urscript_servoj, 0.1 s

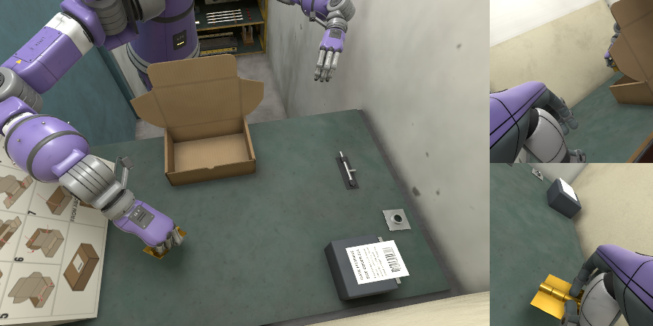R joints 97 72 -77 88 83 -42 -14, 581 -394 951, 14 -12 -98, 89 45 7, 1, tips 18 34 107, 19 56 108, 6 45 63, -10 43 56. L joints 23 60 7 111 113 -53 -49, 457 244 995, 26 -47 -84, -51 68 -53, 30, tips 15 -25 124, 21 -69 125, 4 -70 126, -12 -70 121. Torso joints 437. Base. Camera 834 -348 1557, -42 32 -85, 64 77 -3
servoj([1.6857, 1.2548, -1.3504, 1.5366, 1.4559, -0.7392, -0.2386]) # right
rq_move(251) # right
set_thumb([0.018, 0.034, 0.107]) # right
set_index([0.019, 0.056, 0.108]) # right
set_middle([0.006, 0.045, 0.063]) # right
set_ring([-0.010, 0.043, 0.056]) # right
servoj([0.3988, 1.0492, 0.1194, 1.9432, 1.9760, -0.9255, -0.8584]) # left
rq_move(176) # left
set_thumb([0.015, -0.025, 0.124]) # left
set_index([0.021, -0.069, 0.125]) # left
set_middle([0.004, -0.070, 0.126]) # left
set_ring([-0.012, -0.070, 0.121]) # left
set_torso([0.437])
set_base([0.000, 0.000, 0.0000])

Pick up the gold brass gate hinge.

servoj([1.6730, 1.2834, -1.3290, 1.6977, 1.4911, -0.7648, -0.2897]) # right
rq_move(255) # right
set_thumb([0.019, 0.045, 0.101]) # right
set_index([0.021, 0.046, 0.102]) # right
servoj([0.3985, 1.0498, 0.1193, 1.9436, 1.9750, -0.9249, -0.8579]) # left
rq_move(177) # left
set_index([0.022, -0.069, 0.126]) # left
set_base([0.000, 0.000, -0.0004])
